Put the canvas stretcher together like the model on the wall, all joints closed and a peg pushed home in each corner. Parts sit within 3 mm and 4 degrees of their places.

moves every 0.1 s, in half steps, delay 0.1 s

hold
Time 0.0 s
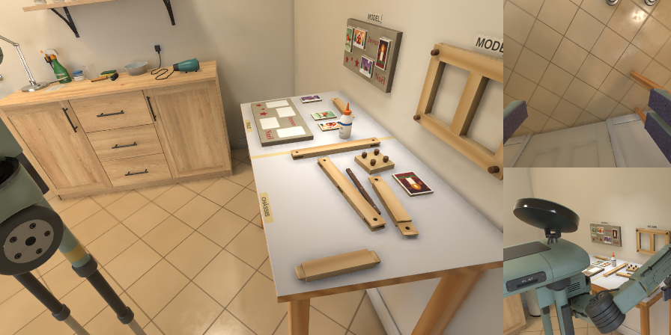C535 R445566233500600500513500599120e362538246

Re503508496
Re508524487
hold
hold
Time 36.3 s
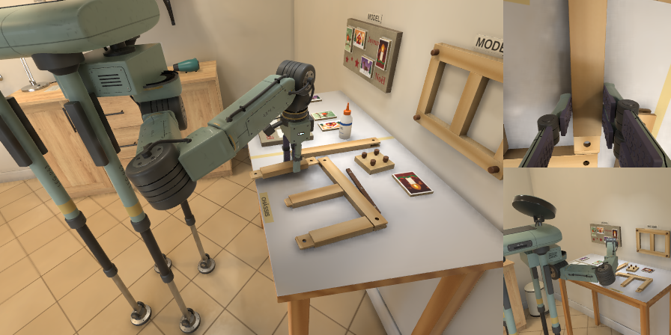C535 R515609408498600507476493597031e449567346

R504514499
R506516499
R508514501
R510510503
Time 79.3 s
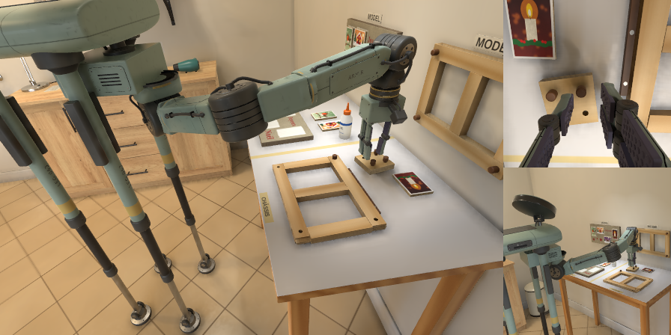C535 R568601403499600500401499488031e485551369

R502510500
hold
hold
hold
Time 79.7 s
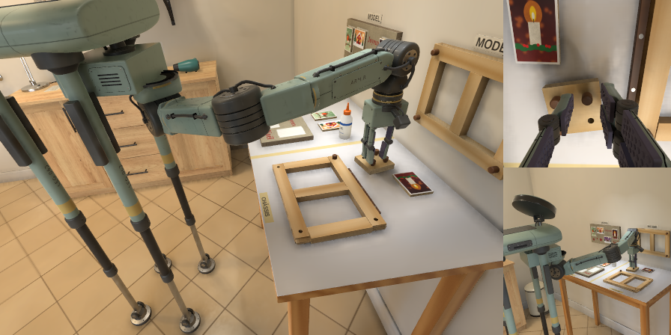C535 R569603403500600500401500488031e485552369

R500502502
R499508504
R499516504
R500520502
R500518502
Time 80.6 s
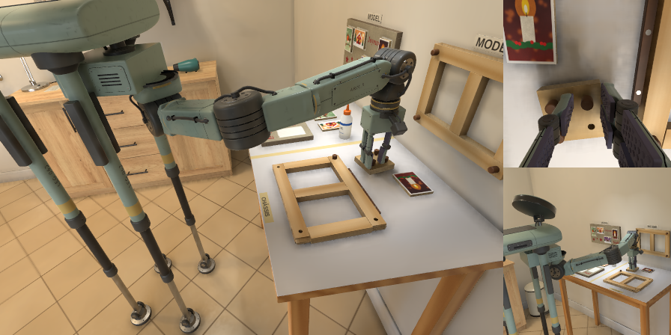C535 R569608403500600500401500488031e486554369

hold
hold
hold
hold
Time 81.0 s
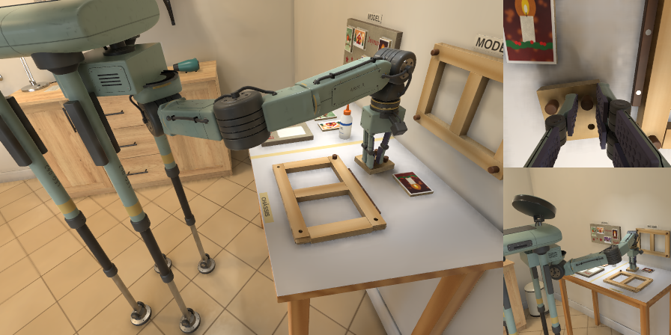C535 R569608403500600500401500488013e486554369

hold
hold
hold
hold
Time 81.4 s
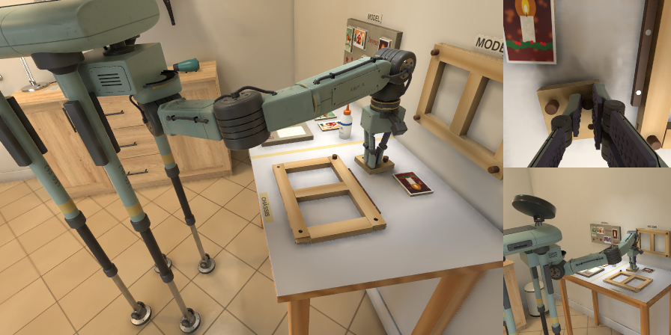C535 R569608403500600500401500488011e486554369

hold
R500492500
R500482498e496484503
R497468494
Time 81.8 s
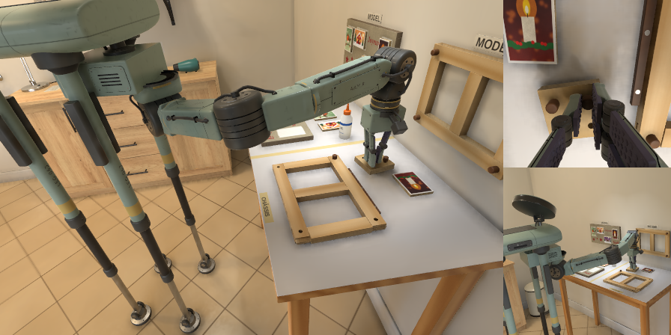C535 R569606403500600500401500487011e486553369

R494460487
R490460467
R483468446
R475482419e460490469
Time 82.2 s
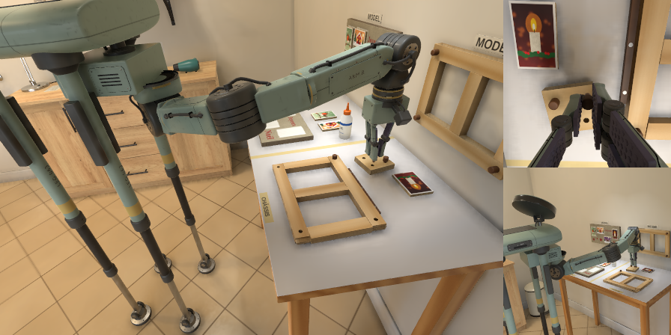C535 R566598396500600500401500488011e482549367

R471494403e453496464
R467498393e449502463
R465502392e449504465
R466504396e456506470
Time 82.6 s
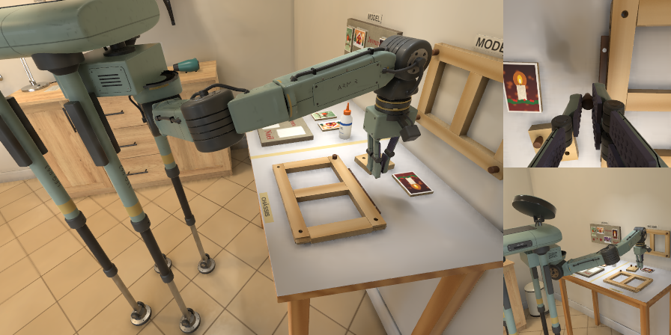C535 R559597374500600501401500487011e471549359

R469504401e460506475
R475508417e467510480
R482512438e478508487
R489514461
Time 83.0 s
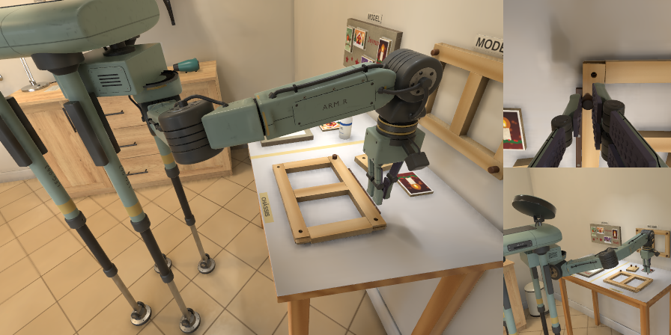C535 R553599354500600501401500488011e464551354

R496510486
R499506496
hold
hold
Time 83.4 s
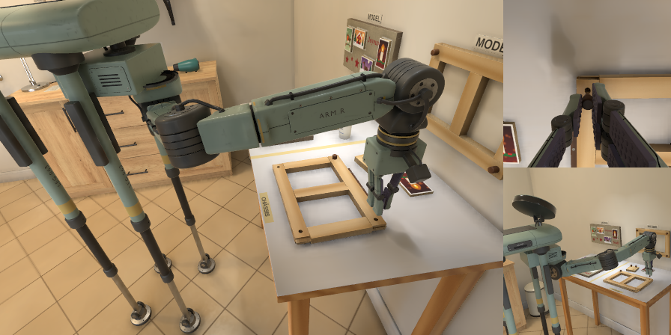C535 R553600353500600500401500488011e463552354

hold
R498504502
R498510502
R500518500
R500522500
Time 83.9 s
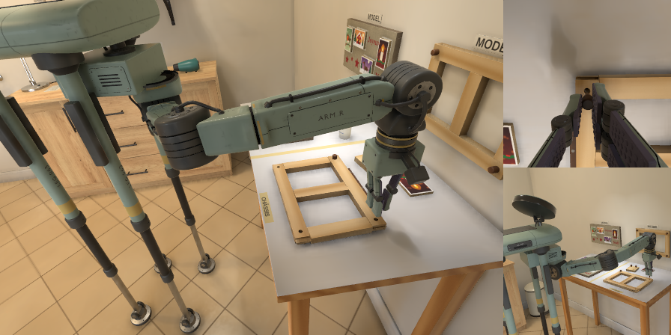C535 R553602354500600500401500488011e463553353

R500524502
R500522502
R500522500
R500526500
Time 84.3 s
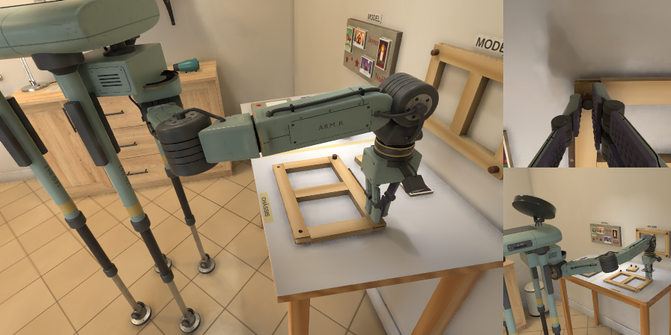C535 R553606354500600500401500487011e463555353

R500536500
R500544500e497514496
R500546500e496512497
R500536500
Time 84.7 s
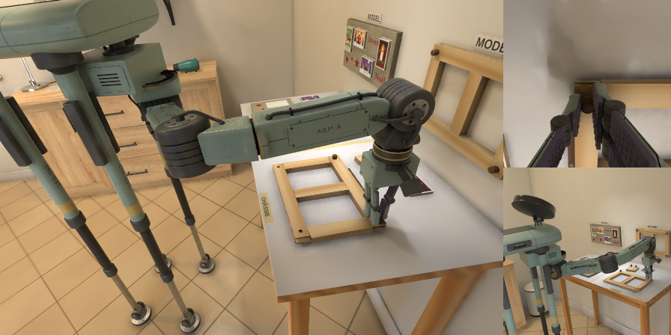C535 R553609354501600500401501488012e462556352

R498530500
hold
hold
R500520500
R500512500
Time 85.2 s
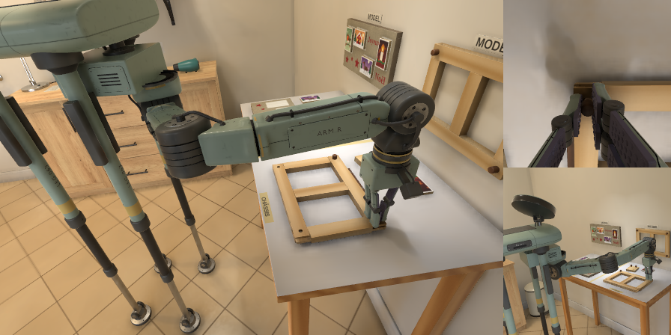C535 R553609354500600500401500487011e463556352

R500504500
R498498500
R500496500
hold
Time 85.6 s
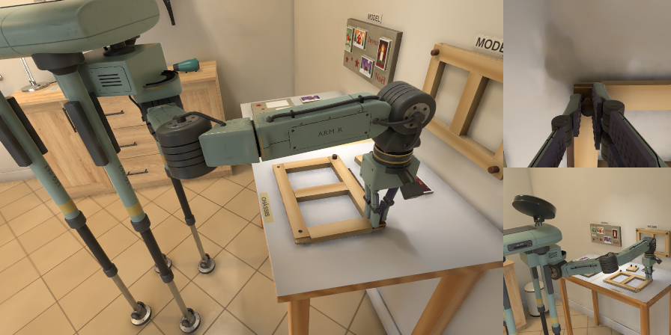C535 R552609354500600500401500488011e462556352

R500498502
hold
hold
hold
R500502500500500500510
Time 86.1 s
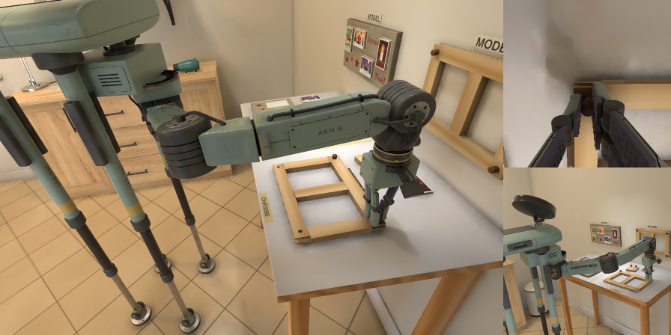C535 R552609354500600500401500488011e462556352

hold
R500504500
R500504500500500500509
hold
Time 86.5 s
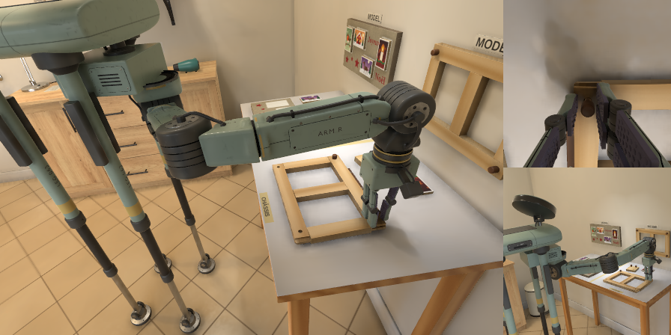C535 R553609354500600500401500487024e463556352

hold
hold
R500492498
R497480496
R488470489
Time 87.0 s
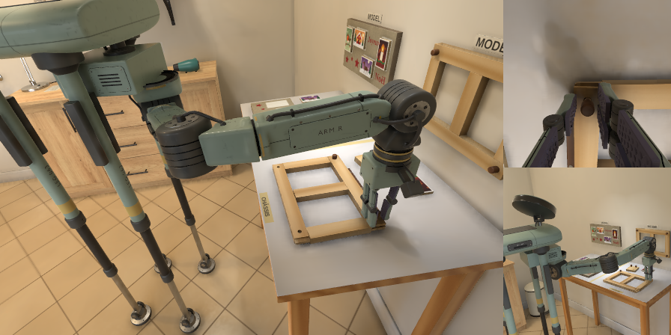C535 R552607353500600500401500487024e462555352

R477472477
R458488457500502500500e460488485
R444508445e445496479
R444520445500502500500
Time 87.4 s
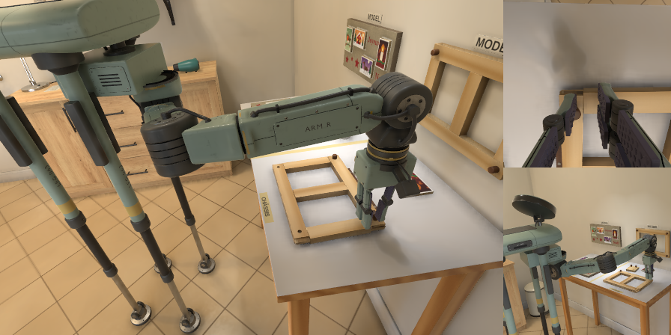C535 R544604345500600500401500488024e454553349

R456528457
R475534477
R489534495
R497526504
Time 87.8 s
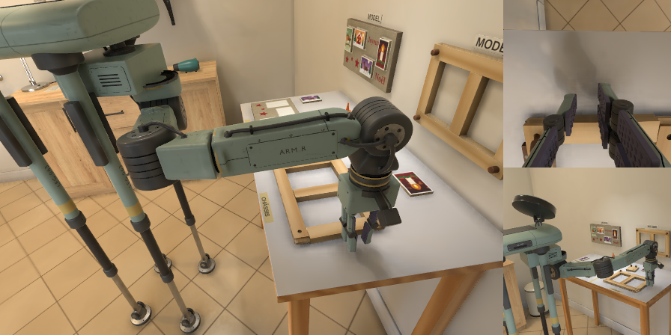C535 R537611340500600500401500489024e447558346

R499514510
R500504512
R500500512
R499500510
